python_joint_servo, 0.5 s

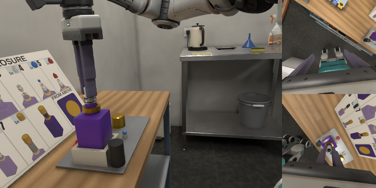R joints -46 80 62 117 -89 106 11, 310 -472 188, 0 0 -100, 14 -99 0, 22. L joints 123 15 -78 100 -54 103 -87, 305 13 383, 0 0 -100, 0 -100 0, 128. Torso joints 388. Base. Camera 407 30 326, -40 -86 -30, -90 44 -6
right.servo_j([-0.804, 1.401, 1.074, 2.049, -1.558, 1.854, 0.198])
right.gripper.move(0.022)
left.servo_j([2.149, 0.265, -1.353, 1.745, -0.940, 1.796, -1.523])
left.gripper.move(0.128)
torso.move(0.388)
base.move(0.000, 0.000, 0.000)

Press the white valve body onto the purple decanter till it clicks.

right.servo_j([-0.793, 1.410, 1.080, 2.043, -1.545, 1.872, 0.202])
right.gripper.move(0.016)
left.servo_j([2.149, 0.266, -1.352, 1.747, -0.940, 1.795, -1.522])
base.move(0.000, 0.000, -0.001)
